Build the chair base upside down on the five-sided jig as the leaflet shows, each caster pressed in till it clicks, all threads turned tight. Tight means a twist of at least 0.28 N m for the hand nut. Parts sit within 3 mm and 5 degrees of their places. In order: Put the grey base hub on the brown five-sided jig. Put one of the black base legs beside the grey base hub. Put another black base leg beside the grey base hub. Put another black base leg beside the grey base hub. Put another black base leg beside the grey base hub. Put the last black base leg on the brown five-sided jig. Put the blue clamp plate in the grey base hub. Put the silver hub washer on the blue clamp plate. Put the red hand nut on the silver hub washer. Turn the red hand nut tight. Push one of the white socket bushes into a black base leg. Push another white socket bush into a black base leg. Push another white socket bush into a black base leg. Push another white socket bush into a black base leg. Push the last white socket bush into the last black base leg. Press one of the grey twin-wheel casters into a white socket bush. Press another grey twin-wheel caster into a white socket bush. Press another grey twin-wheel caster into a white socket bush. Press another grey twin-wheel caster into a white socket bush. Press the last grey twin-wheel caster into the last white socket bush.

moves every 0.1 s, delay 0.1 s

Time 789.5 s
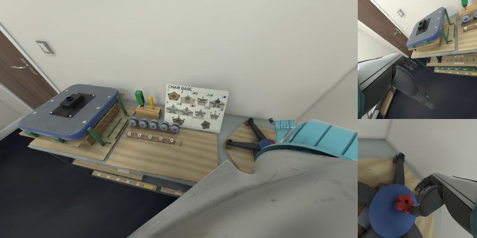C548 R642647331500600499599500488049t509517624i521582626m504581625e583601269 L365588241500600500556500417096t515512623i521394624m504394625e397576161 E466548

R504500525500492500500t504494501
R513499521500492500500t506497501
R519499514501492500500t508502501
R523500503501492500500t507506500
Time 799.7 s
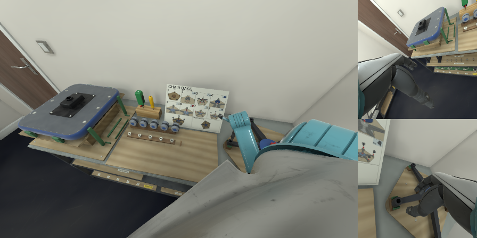C548 R580633343500600500586500551050t515514625i521579626m504580625e571606261 L365588241500600500556500417096t515512623i521394624m504394625e397576161 E466548

R435503509500468501500e500500508
R435503509500468501500e498501513
R436503509500469501500e497501517
R437504509500469501500
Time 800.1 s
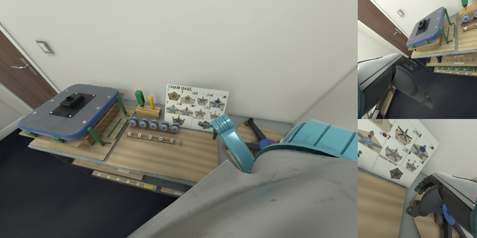C548 R549634347500600500549500587050t515514625i521579626m504580625e573606264 L365588241500600500556500417096t515512623i521394624m504394625e397576161 E466548

R436505509500468501500
R436506509500468501500
R436506510501468501500
R437507510501468501500
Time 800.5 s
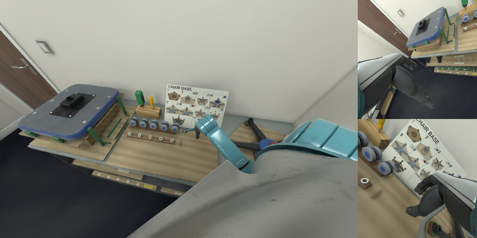C548 R522636350500600499506501600050t515514625i521579626m504580625e569606274 L365588241500600500556500417096t515512623i521394624m504394625e397576161 E466548

R437509509500468501500
R437510509500469500500
R437511509500469500500
R439514509500470501500
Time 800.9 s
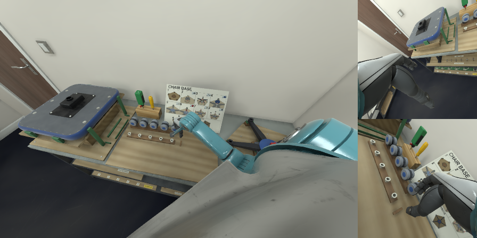C548 R496639354500600500461500592050t515514625i521579626m504580625e561605287 L365588241500600500556500417096t515512623i521394624m504394625e397576161 E466548

R443516509500472501500
R457518507500478501500
R472518505500486501500
R487513503500493501500
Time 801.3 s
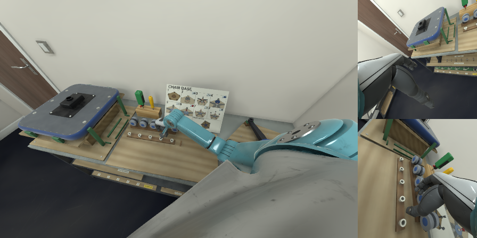C548 R473645357501600500428501570050t515514625i521579626m504580625e549601299 L365588241500600500556500417096t515512623i521394624m504394625e397576161 E466548

hold
hold
hold
R500509501t500502500i500497500m500497500
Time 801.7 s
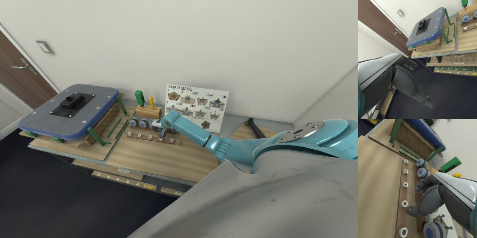C548 R469649358500600500424500565050t515514625i521579626m504580625e547600301 L365588241500600500556500417096t515512623i521394624m504394625e397576161 E466548

R500519501t500508500i500495500m500495500
R500526500501500500500t500509500i500495500m500495500
R500528500501501500500t500504500i500494500m500495500
R500525500t500504500i500495500m500495500
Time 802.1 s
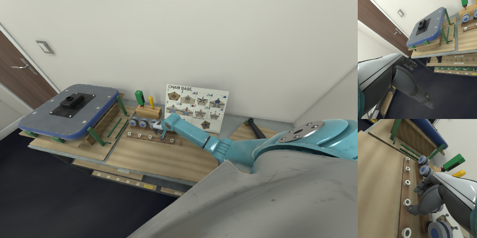C548 R469654358500600500424500565043t515518625i521576626m504576625e546601300 L365588241500600500556500417096t515512623i521394624m504394625e397576161 E466548

R500518501t500504499i500496499m500498499
R500509500t501519495i499489497m500494498
R500503500t500503500i500497500m500499500
Rt501511497i500492498m500495499
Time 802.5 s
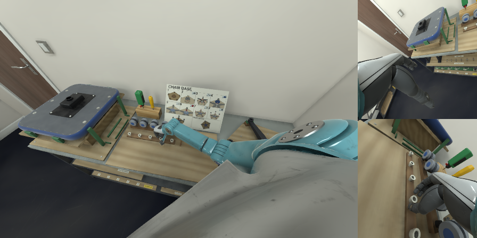C548 R469663358500600500425500566027t515527624i521568625m504571624e544601299 L365588241500600500556500417096t515512623i521394624m504394625e397576161 E466548

Rt499491502i500505501m500501501
Ri500505501
Rt499490502
Rt500496501
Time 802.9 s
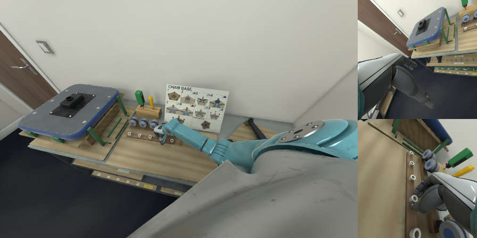C548 R469663358500600500425500566026t515527624i521568625m504569625e544601299 L365588241500600500556500417096t515512623i521394624m504394625e397576161 E466548

Rt501504500i500497500m500497500
Rt501507500i500495500m500496500
Ri500495500m500496500
Rt500505500i500495500m500496500
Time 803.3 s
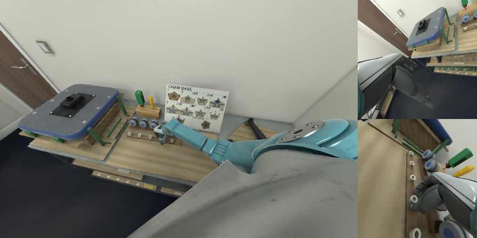C548 R469663358500600500425500566025t515527624i521567625m504568625e544601299 L365588241500600500556500417096t515512623i521394624m504394625e397576161 E466548

Rt500504500i500495500m500496500
Rt500504500i500495500m500495500
Rt500499500i500499500m500495500
Rm500495500
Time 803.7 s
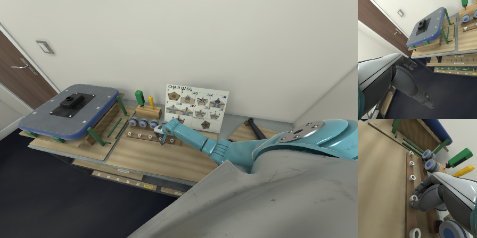C548 R469663358500600500425500566016t515531625i521563626m504563625e544601299 L365588241500600500556500417096t515512623i521394624m504394625e397576161 E466548

Rm500495500
Rt500509498i500494499m500500499
Rt501515496i500491498m500500499
Rt500511497i500495498m500501499
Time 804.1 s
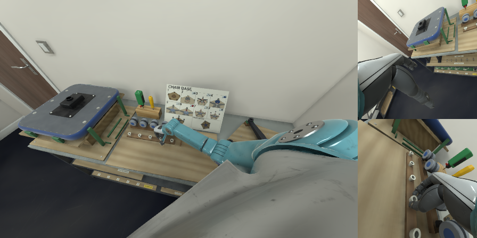C548 R469663358500600500425500566015t515530625i521562626m504559625e544601299 L365588241500600500556500417096t515512623i521394624m504394625e397576161 E466548

R500498500i499494498m500498499
R500491500t501510497i499492497m500497498
R502482499t501510497i499491497m500496498
R511476496500502500500t502511497
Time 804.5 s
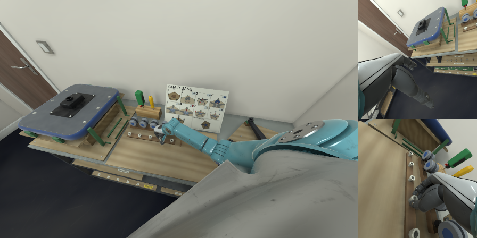C548 R469662358500600501425500566013t515533624i521562626m504561625e544601299 L365588241500600500556500417096t515512623i521394624m504394625e397576161 E466548

R523475493500504500500
R539477488500507500500t502512496i500490497
R552481484500510500500t501514496m501496499
R559485481500512500500t501515495i499489496
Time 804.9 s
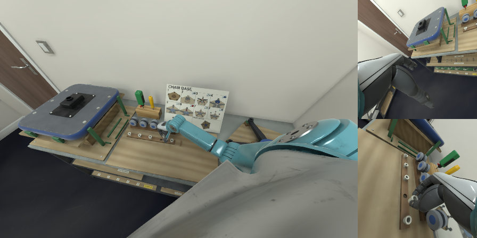C548 R476653356500600501428499569013t515533624i521561625m504560624e555603295 L365588241500600500556500417096t515512623i521394624m504394625e397576161 E466548

R561489480499512500500
R562492480499512500500
R562494480500512499500
R562495480500512499500
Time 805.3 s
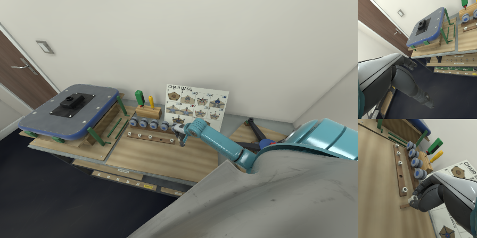C548 R504646347499600501442499581013t515533624i521561625m504560625e576602283 L365588241500600500556500417096t515512623i521394624m504394625e397576161 E466548

R563496480499512500500
R563497481499512500500
R562498481500512499500
R561499480500512499500
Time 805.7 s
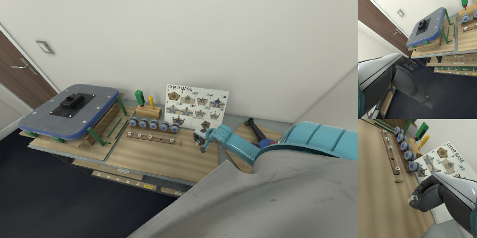C548 R530644338499600500457499590013t515533624i521561625m504560625e595594267 L365588241500600500556500417096t515512623i521394624m504394625e397576161 E466548

R562499479500512499500
R562500480500512500500
R562500480500512500500
R562500480500512499500
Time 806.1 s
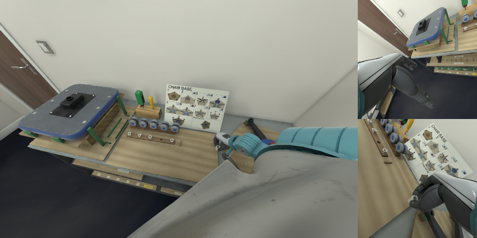C548 R556644330499600501474499596013t515533624i521561625m504560625e605581248 L365588241500600500556500417096t515512623i521394624m504394625e397576161 E466548

R562500480500512499500e504473465
R562501480499512499500e493484463
R562502480499513500500e485493464
R562502480500513500500e482497468
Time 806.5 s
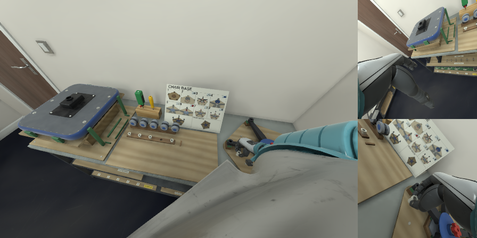C548 R583643321500600500491500600013t515533624i521561625m504560625e607569233 L365588241500600500556500417096t515512623i521394624m504394625e397576161 E466548

R562502480500512499500e483500476
R562502480500512499500e492495485
R562502480500512500500e498493491
R562502480500512500500t503515496m500495498e498498495
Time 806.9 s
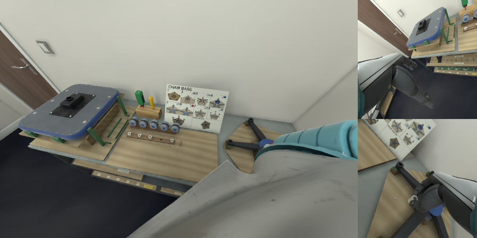C548 R609644313499600500509500600013t515533624i521561625m504560625e602568223 L365588241500600500556500417096t515512623i521394624m504394625e397576161 E466548

R562501481500512499500e492510498
R562502481500512499500e489520503
R561503480500512500500e496515508
R561503480500512500500e505507513
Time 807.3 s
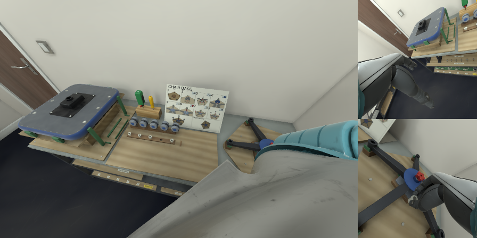C548 R636645304500600501527500596012t516533625i521561625m504559625e600570222 L365588241500600500556500417096t515512623i521394624m504394625e397576161 E466548

R562502481500512499500e506512520
R561503481499512499500e504518526
R556504481499511499500e509512529
R545503485499509499500t500515495
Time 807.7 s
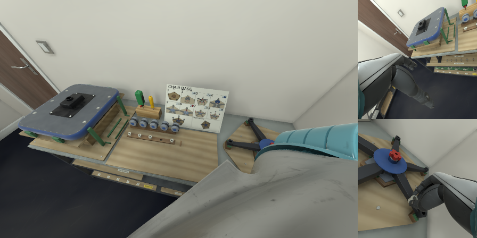C548 R662646296499600501543500590012t516533625i521561625m504559625e601576230 L365588241500600500556500417096t515512623i521394624m504394625e397576161 E466548

R532502490500506499500
R517501495500503499500
hold
hold
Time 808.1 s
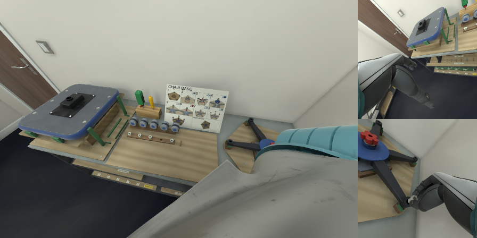C548 R676647291499600501551499586012t515533624i521561625m504559625e606576239 L364588241500600500556500417096t515512623i521394624m504394625e397576161 E466548

hold
R500502501499500501500
R500504502498500501500
R500505503499500501500
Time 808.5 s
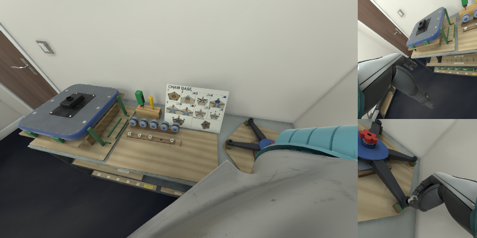C548 R676647291499600500551500586012t515533624i521561625m504559625e606576239 L365588241500600500556500417096t515512623i521394624m504394625e397576161 E466548

R500505501
R500508500
R500511500
R500512500
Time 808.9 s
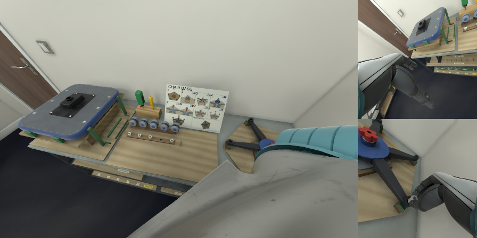C548 R676650291498600500551501586012t515533624i521561625m504559625e606577242 L365588241500600500556500417096t515512623i521394624m504394625e397576161 E466548

R500510500
R500506500
hold
hold
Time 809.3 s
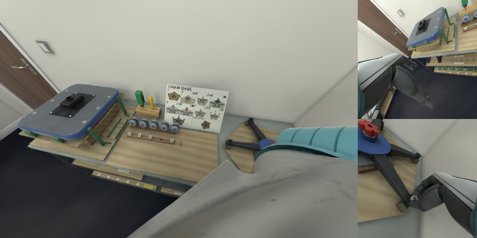C548 R676654292498600500551501586012t515532625i521561625m504559625e606578245 L365588241500600500556500417096t515512623i521394624m504394625e397576161 E466548

Rt501512497i500492498m500497499
Rt500504499i500497499m500499500
Rt500499500i500501500m500501500
Rt500499500i500502500m500501500
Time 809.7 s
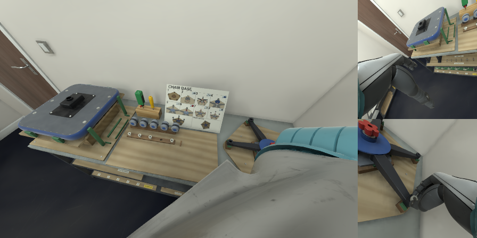C548 R676654292498600500551501586014t515531625i521561625m504560625e606578245 L365588241500600500556500417096t515512623i521394624m504394625e397576161 E466548

Rt500499500i500502500m500502500
Rt500498500i500503500m500503500
Rt500494499i500506500m500507500
Rt500493499i500508500m500510500
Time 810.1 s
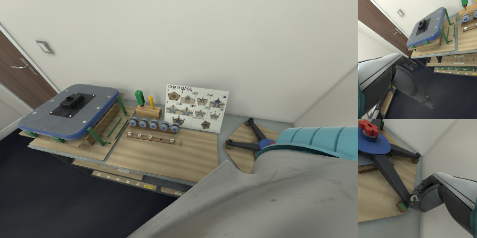C548 R676654291498600500551501586018t515529625i521564625m504562625e606578245 L365588241500600500556500417096t515512623i521394624m504394625e397576161 E466548

Rt500495499i500505500m501511500
Rt500498500m500505500
R500498500m500500501
R500489500
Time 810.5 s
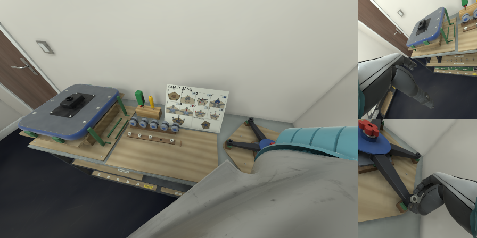C548 R676654292498600500551501586032t515523624i521570625m504572625e606578245 L365588241500600500556500417096t515512623i521394624m504394625e397576161 E466548

R497480501
R486479505500497500500m500499500
R472483509500494500500
R456488513500490501500e483504473
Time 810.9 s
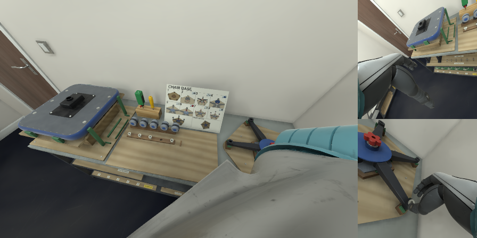C548 R674647293499600499550501587031t515524624i521570625m504570626e605576238 L365588241500600500556500417096t515512623i521394624m504394625e397576161 E466548

R444491517500487501500e478509475
R439494520500486500500
R437496520500486500500
R437498520501486501500
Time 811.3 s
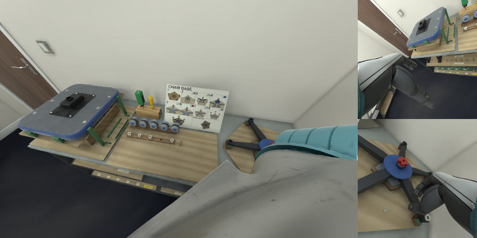C548 R649643300499600498533502594031t515524624i521570625m504570626e598578228 L365588241500600500556500417096t515512623i521394624m504394625e397576161 E466548

R437499520501486501500
R437500520500486501500
R437500520500486501500
R437500520500486501500
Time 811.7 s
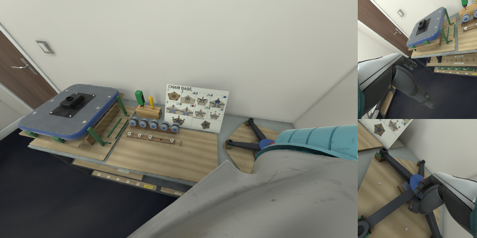C548 R626642307499600499516502599031t515524624i521570625m504570626e591580222 L365588241500600500556500417096t515512623i521394624m504394625e397576161 E466548

R437501519500485500500
R438501519500485500500
R438501520500486501500
R438502520500486501500
